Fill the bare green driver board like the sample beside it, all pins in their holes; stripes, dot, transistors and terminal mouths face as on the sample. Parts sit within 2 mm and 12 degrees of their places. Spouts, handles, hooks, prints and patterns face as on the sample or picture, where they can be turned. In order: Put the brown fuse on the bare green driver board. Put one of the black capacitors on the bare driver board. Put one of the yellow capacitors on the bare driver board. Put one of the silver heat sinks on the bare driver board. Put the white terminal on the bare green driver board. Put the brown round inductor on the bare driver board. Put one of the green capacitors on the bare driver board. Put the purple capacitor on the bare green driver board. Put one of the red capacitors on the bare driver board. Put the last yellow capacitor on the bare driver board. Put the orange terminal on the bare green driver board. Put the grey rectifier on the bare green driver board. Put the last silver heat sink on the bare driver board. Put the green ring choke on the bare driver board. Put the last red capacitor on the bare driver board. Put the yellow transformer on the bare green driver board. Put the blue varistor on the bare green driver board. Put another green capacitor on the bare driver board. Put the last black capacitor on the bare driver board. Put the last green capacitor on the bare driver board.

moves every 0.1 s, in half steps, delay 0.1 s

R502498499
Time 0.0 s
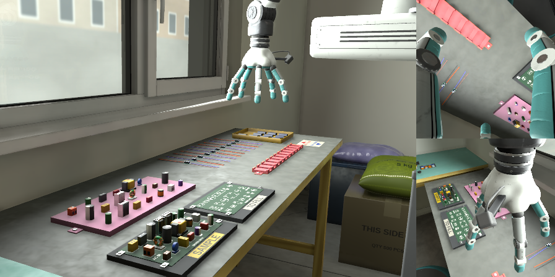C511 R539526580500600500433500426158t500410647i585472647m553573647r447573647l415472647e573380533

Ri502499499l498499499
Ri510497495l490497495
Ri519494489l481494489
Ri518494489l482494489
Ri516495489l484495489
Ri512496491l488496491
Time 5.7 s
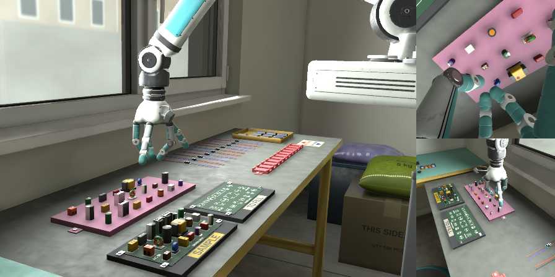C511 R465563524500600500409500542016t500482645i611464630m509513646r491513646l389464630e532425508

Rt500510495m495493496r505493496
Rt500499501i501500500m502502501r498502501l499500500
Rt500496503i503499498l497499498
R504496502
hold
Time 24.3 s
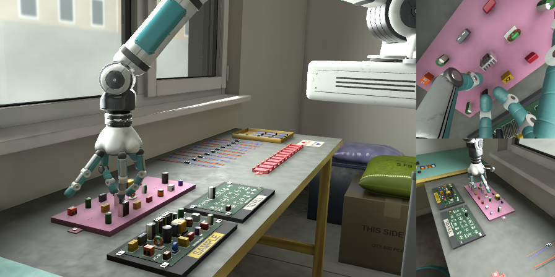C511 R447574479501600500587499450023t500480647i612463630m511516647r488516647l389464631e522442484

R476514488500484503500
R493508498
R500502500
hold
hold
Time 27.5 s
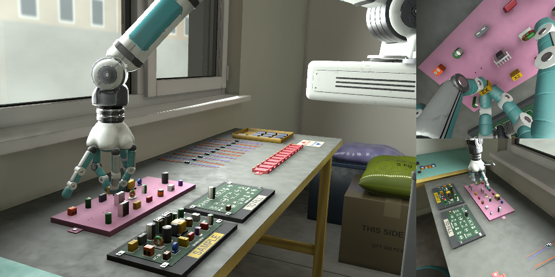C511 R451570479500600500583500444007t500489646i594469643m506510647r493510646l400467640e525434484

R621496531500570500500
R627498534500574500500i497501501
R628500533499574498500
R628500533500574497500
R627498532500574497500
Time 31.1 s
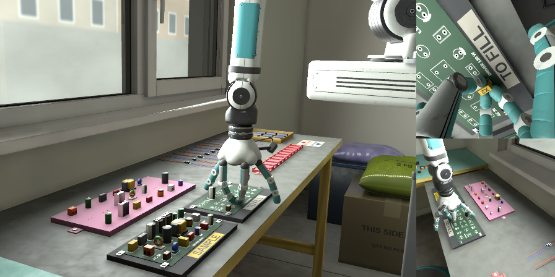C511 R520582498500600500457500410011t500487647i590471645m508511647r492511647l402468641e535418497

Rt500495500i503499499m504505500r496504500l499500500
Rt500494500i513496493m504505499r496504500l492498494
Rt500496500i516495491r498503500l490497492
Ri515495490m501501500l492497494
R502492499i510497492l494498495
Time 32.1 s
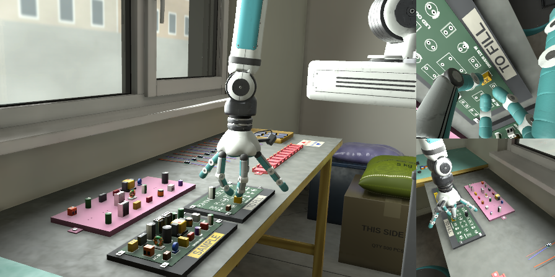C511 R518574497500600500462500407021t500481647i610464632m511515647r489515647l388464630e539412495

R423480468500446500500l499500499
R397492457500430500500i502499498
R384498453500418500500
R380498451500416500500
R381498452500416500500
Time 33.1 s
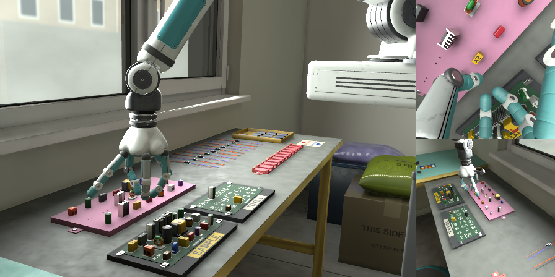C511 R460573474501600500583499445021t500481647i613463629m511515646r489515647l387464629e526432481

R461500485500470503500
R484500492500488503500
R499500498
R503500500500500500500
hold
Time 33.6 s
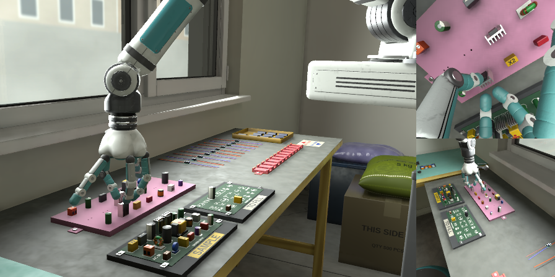C511 R455573472500600500590500457021t500481647i613463629m511515646r489515647l387463629e524436480

hold
R503506500
R503516500
R503518500
R503514500
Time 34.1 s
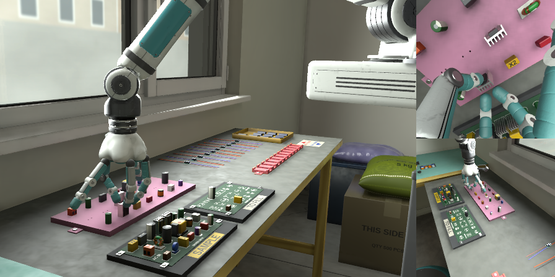C511 R455576472500600500590500457021t500481647i613463629m511515646r489515647l387463629e523438480

R503508500
hold
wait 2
Rt500504500m498497500r502497500
Rt500505500m497496500r503496500
Rt500505500m497496500r503496500
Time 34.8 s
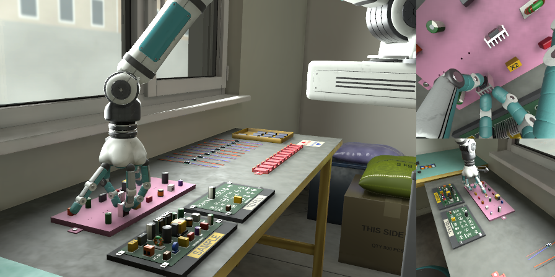C511 R455578472500600500590500457016t500484647i613463629m510513647r491513647l387463629e523439480

Rt500505500m497496500r503496500
Rt500500499
Rt500505497i498500501m497496497r503496497l501500501
Rt500510493i495502504m495493494r505493494l506502505
Rt500515492i494502505m494491493r506491493
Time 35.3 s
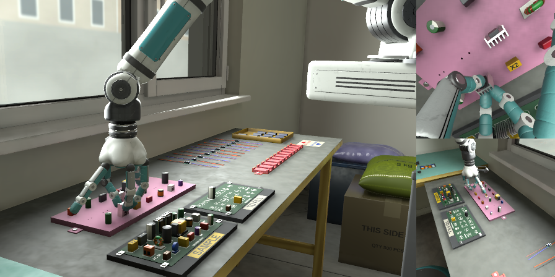C511 R455578472500600500590500457011t500486647i610464631m508511646r493511646l389464630e523439480

R503492500t500514492i494502505l506502505
R503480500t500513493i494502505l506502505
R503466500i494502505l506502505
R503456500i494502504l506502504
R505454504500506500500i494502504l506502504
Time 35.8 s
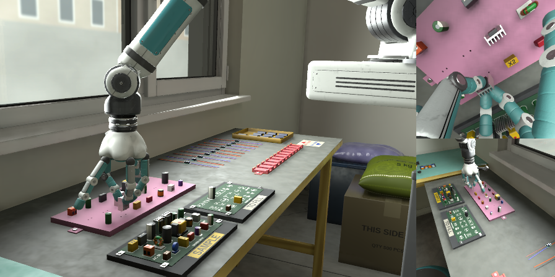C511 R455572472500600500590500457010t500487646i602467638m507511646r493511646l398467638e525435480

R513460508500518500500i494502504m495491495r505491495l507502504
R526474518500538500500i493502504l507502504
R537488529500564500500i493502504l507502504
R549496538500584500500i494502503l506502503
R557498542500594500500i495502502l505502502
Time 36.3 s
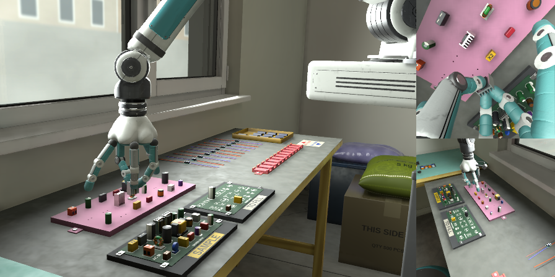C511 R462566478500600500563500422010t500487646i592470644m507511646r493511646l408470644e529426483

R561498544500598500500
R561498544500600500500
R559498545500600500500
R559498545500600500500m496491494r504490494
R559498545502600499500
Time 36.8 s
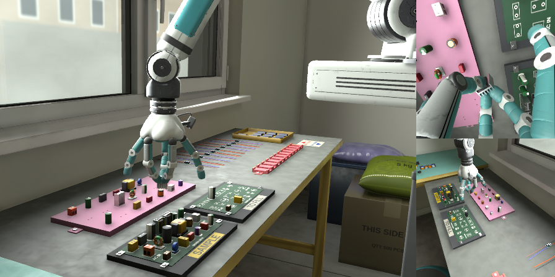C511 R477566490500600500477500403010t500487646i589471645m507511646r493511646l411471645e534418490

R559498545502600499500
R558496544500600500500
R559498545500600500500
R559498545500600500500
R559498545500600500500
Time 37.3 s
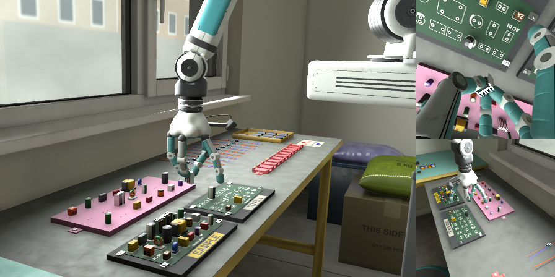C511 R492566502500600500408500460010t500487646i589471645m507511646r493510646l411471645e539413497

R558498544500598500500
R557498542500596500500
R548502536500582500500
R538512527502560499500
R524526515502536499500
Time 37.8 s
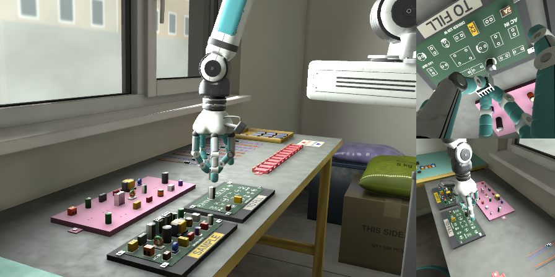C511 R505568512500600500407500536010t500487646i589471645m507511646r493510646l411471645e542410503

R512536506500518500500
R504536502
R501528502
R503518500m497491495r503490494
hold
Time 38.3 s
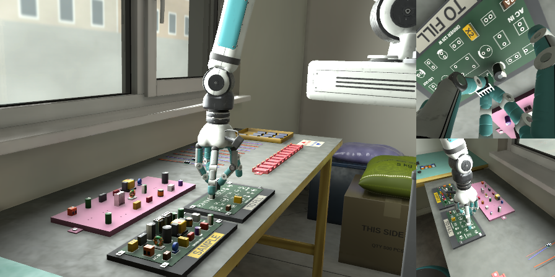C511 R506576513500600500410500543010t500487646i589471645m507510646r493510646l411471645e537416505

hold
hold
R501498502
R502500503
R504500505
R504500502
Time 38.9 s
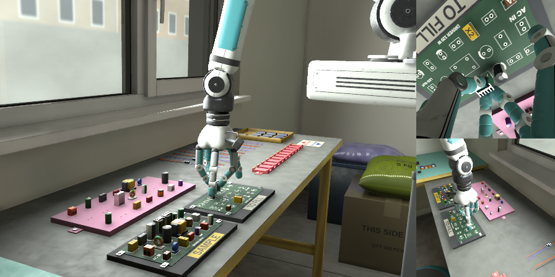C511 R507576513500600500410500543010t500487646i589471645m507510646r493510646l411471645e537417506

R503504500
R502508499
R502508499
hold
R501500502
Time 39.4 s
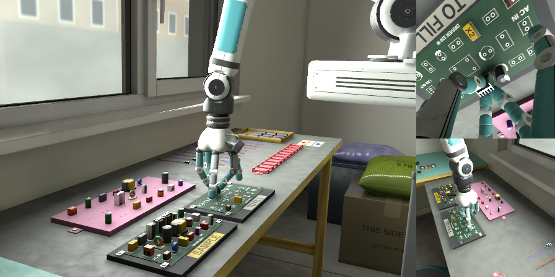C511 R507578513500600500410500543010t500487646i589471645m507510646r493510646l411471645e536418506

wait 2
R503498500t500509495m498493497r502493497
Rt500503499m500498499r501498499
Rt500499500m500501500r500501500
hold
Rt500499499m501500499r499500499
Rm501500500r499500500
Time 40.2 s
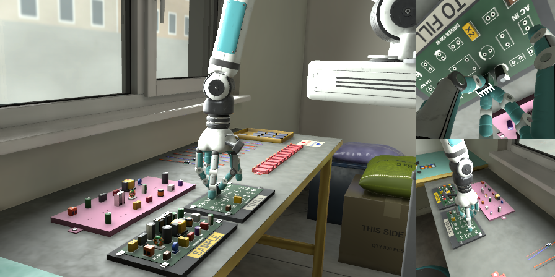C511 R507578513500600500410500543013t500485647i589471645m508512646r492512646l411471645e536418506

Rt500497500i502499499m503502500r497502500l498499499
Rt500497500m502503500r497503500
Rm502502500r498502500
Ri510497494l490497494
Ri513496492r499501500l484495491
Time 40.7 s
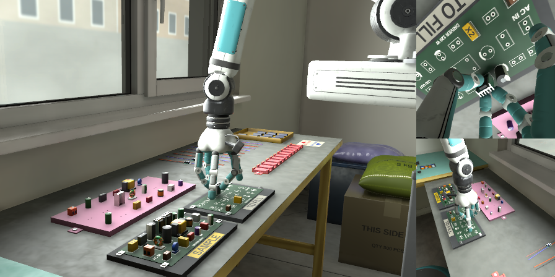C511 R507578513500600500410500543020t500481646i591471644m510514646r490514646l409471644e536418506

R503492500i517495489m501501501r499501501l486495491
R503484500i511496493l490497493
R500476500i507498495l492497493
R496472501i505498496
R482476503i504499496l495499496
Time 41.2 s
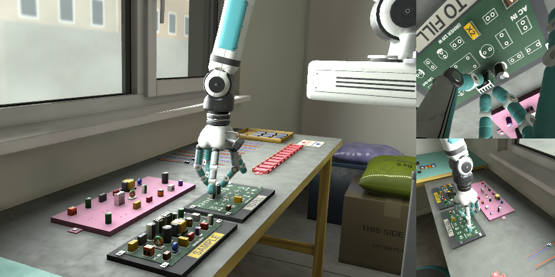C511 R506575513500600500410500543021t500481646i609465633m511515647r489515647l391464632e539415505

R462482509i503499497
R435490514l499500499
R415496517
R408504517
R412510517
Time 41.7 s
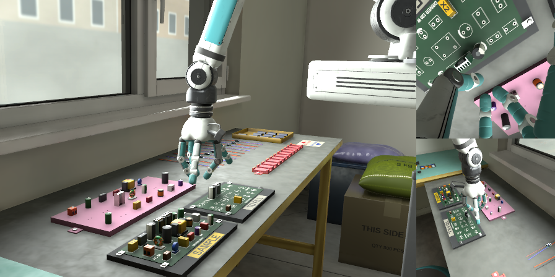C511 R490572516500600500410500543021t500481646i612464629m511515647r489515647l388464629e535420506

R431514515
R454516509
R479516506
R494512502
hold
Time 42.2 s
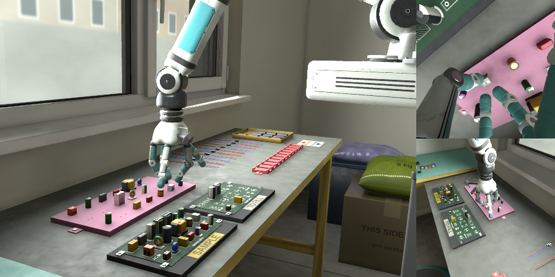C511 R477576519500600500410500543021t500481646i612464629m511515647r489515647l387464629e530428507

hold
R503498500
R503506500
R503516500
R503518500
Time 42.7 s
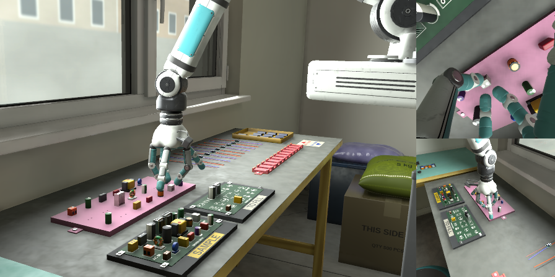C511 R477579519500600500410500543021t500481646i612464629m511515647r489515647l387464629e529429507

R503516500
hold
hold
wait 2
Rt500503500m498497500r502497500
Rt500504500m497496500r503496500
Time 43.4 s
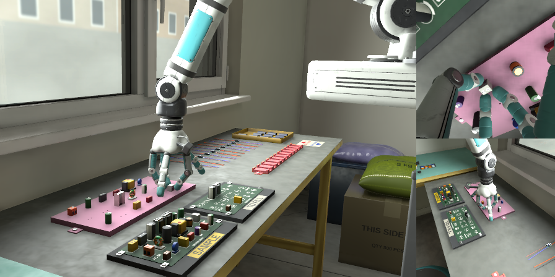C511 R477581519500600500410500543021t500481646i612464629m511515647r489515647l387464629e528431507

Rt500504501m497496500r504495500
Rt500504500m497495499r504495499
Rt500501500m496495500
Rt500505497i499500501m497496497r503496497l501500501
Rt500510494i497501503m495493495r505493495l504501504
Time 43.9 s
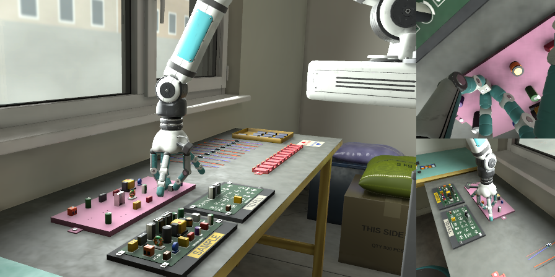C511 R476581519500600500410500543012t500485647i612464629m508511648r492511647l387464629e528431507

Rt500514491i495502505m493491492r507490492l506502505
R502492499t500513492i494502505m494491493r506491493l506502505
R502482499t500513493i494502505r506491494l506502505
R503468500i494502505m494490494l506502505
R503456500i494502504l506502504
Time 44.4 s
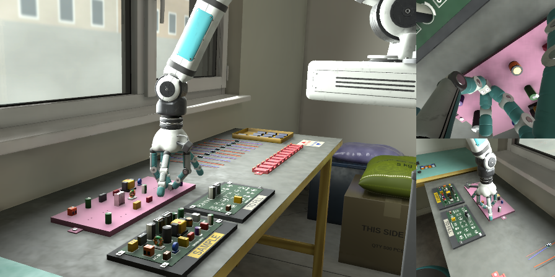C511 R477579519500600500410500543010t500486646i605466635m507510646r493510646l395466636e530428507

R508454501500494500500i494502504r506490494l506502504
R518462504500484500500i494502504l507502504
R537476509500466500500i493502504l507502504
R562488513500444500500i493502504l507502504
R582496515500426500500i494502503m495490494l507502504
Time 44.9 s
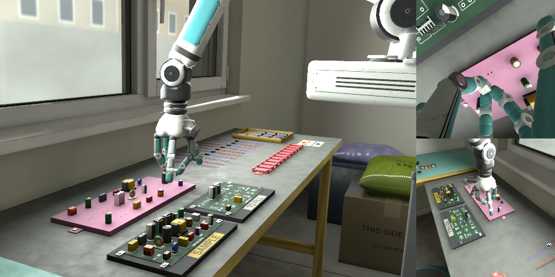C511 R482570520500600500403500526010t500487646i596469642m507510646r493510646l405469642e535420507

R592498518500416500500i495502503
R597498519500412500500
R599498521500410500500
R597498519502410499500
R595498519502412499500i499500500r505490495
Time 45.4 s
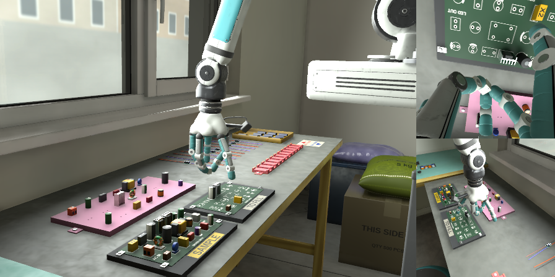C511 R506570525499600500413499450010t500486646i590471645m507510646r493510646l410471645e544412513

R586504517500420497500
R571512514499434498500
R550524510500454500500
R526534505500476500500
R511534502
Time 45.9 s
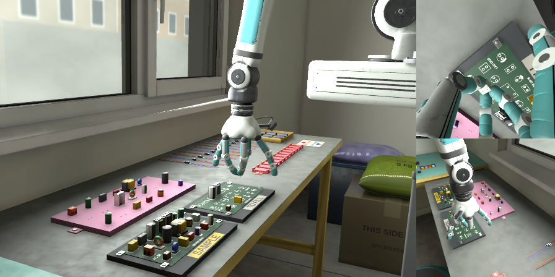C511 R524574529500600500455500411010t500486646i589471645m507510646r493510647l411471645e545413519

R503528500500498500500
R503518500
hold
hold
Rr504489494
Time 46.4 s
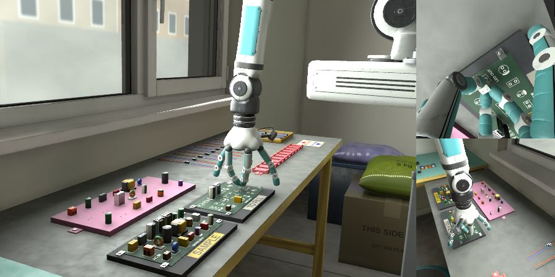C511 R525579529500600500457500410010t500486646i589471645m507510646r493510647l411471645e543417521

hold
hold
R504500502
hold
R504500502
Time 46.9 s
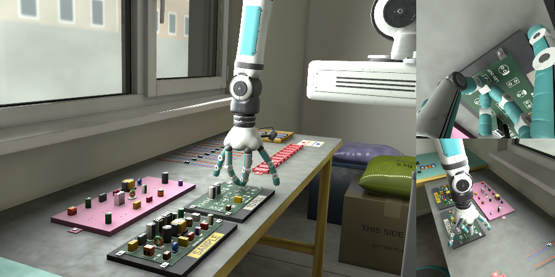C511 R525579529500600500457500410010t500486646i589471645m507510646r492510647l411471645e543417521

R503504500
R503508500
R502508499t500513492m496489494
R503504500
R503500500
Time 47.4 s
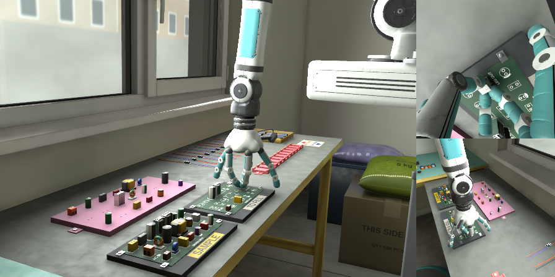C511 R525581529500600500457500410010t500486646i589471645m507510646r492510647l411471645e542418521

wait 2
Rt500509495m497493496r503493496
Rt500503499m499498499r501498499
Rt500499500m500501500r500501500
hold
Rm501500500r499500500
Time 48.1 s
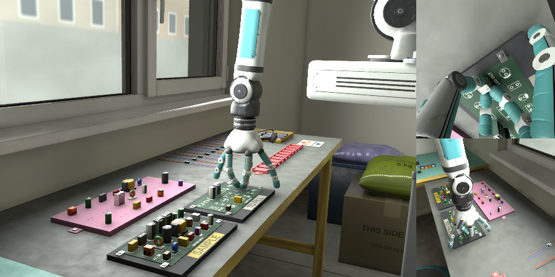C511 R525581529500600500457500410013t500484647i589471645m508512647r492512647l411471645e542418521

Rt500499500m501500500r499500500
Rt500497500m503502500r497502500
Rt500496499m503503499r497503499
hold
Rt500499500i511496494m501502500r498503500l489496493
R503496500i513496492l487496492
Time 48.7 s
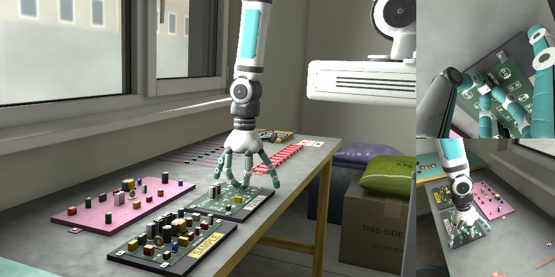C511 R525581529500600500457500410021t500481646i591470644m511514646r489514646l409470644e542418521

R503488500i513496492l485495490
R500478500i512496491l486496490
R496468498501502502500i509497493l489497492
R488462494500508500500i508497494l493498494
R464466485500522500500
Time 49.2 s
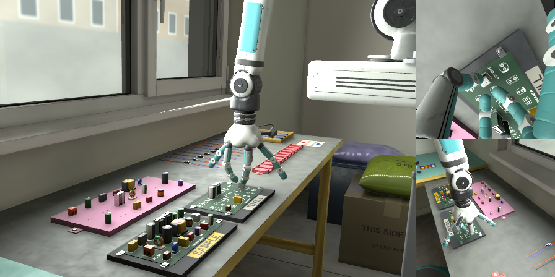C511 R524575529500600500455500411022t500481646i609465632m511515646r488515647l388464630e545413519

R437476473500538500500i503499497
R407486460500552500500l496499496
R386494453500564500500i501500499l496499496
R378498449500570500500i502499498
R378500449498570501500i502499498l496498496
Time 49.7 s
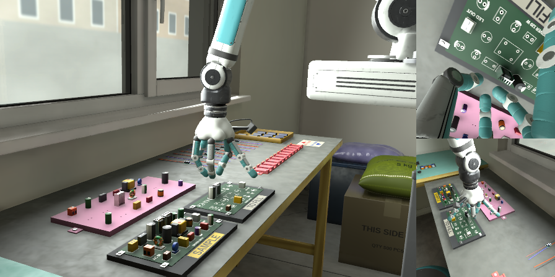C511 R498572518501600501418501443022t500481646i610464632m511515646r488515647l390465632e538416507

R381502450498568501500i504499496l496498496
R389508454500564503500
R415514464500550503500
R445516477498534501500
R474512489498518501500
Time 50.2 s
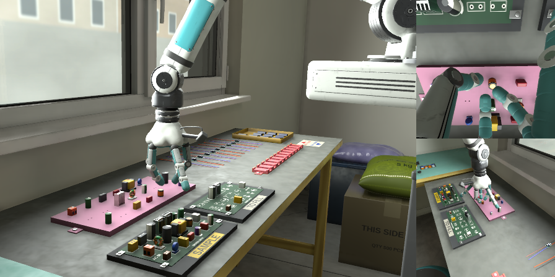C511 R473575508501600500401501489022t500481646i611464631m511515646r488515647l388464630e529427500

R492508496
R500504500
hold
hold
R503500500
R503506500
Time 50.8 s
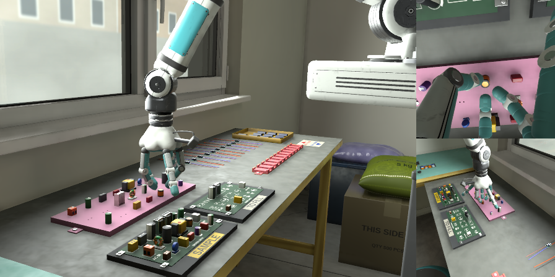C511 R471577507500600500400500492022t500481646i611464631m511515646r488515647l388464630e528429500

R503514500
R503518500
R503516500
R503508500
hold
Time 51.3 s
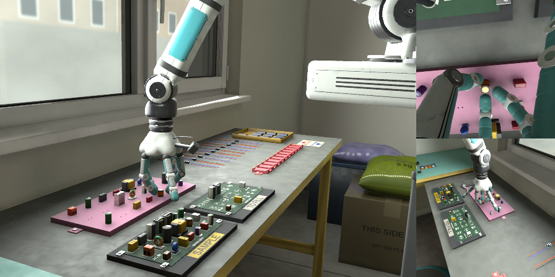C511 R471581507500600500400500492022t500481646i611464631m511515646r488515647l388464630e526432500

hold
Rt500501500i502499498m499499500r501499500l499500499
Rt500505500m497496500r503496500
hold
Rt500505500m497496500r504496500
Rt500505500m497496500r504496500
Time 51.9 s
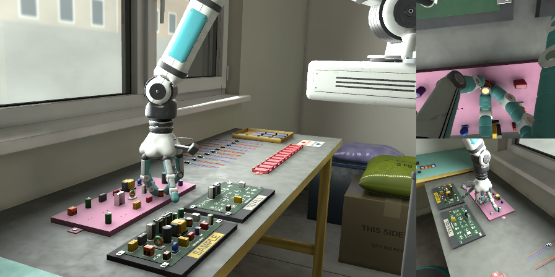C511 R471581507500600500400500492013t500485647i611464631m509512647r491512647l389464631e526432500

Rt500499500m499499500r502497500
Rt500504497i501500499m497496497r503496497
Rt500510494i498501502m495493494r505493494l501500501
Rt500514492i495502505m493491493r507491493l505501504
R503488500i493502506l507502506
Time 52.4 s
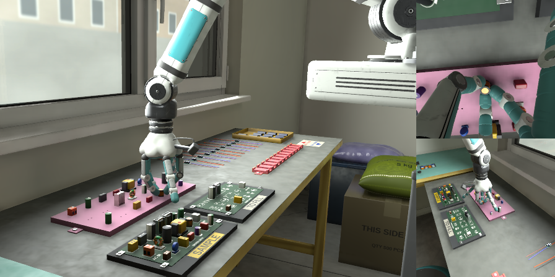C511 R471581507500600500400500492010t500487646i609465633m508510646r492510646l391464633e526432500

R503474500t500512493i493502506r506491494l507502506
R503460500i494502504l506502505
R506454501i496501503
R516458505i496501503
R536468511i495501503
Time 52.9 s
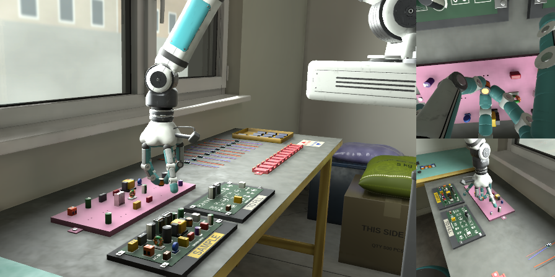C511 R472572508500600500400500492010t500487646i601467639m508510646r492510646l400467640e530425500

R567482519i499500501
R595492526
R615498533i499501500
R625498536i499501500
R626500537i498501501
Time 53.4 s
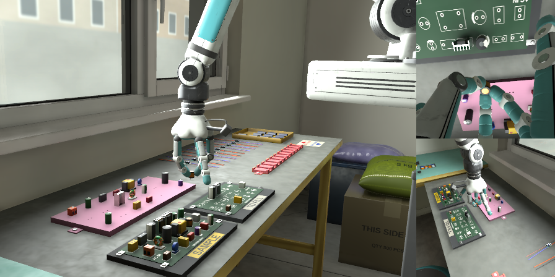C511 R497570515499600500400499492010t500487646i597469641m508510646r492510646l401467640e539414505

R622500535i496501502
R603508530i495502503
R580518522
R548530514i496501502
R522536506
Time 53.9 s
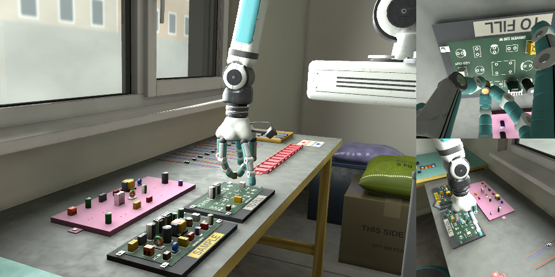C511 R521574522500600500400500492010t500487646i592470644m508510646r492510646l401467640e544412513

R508532501
R504524499
R503512500i498501500
hold
hold
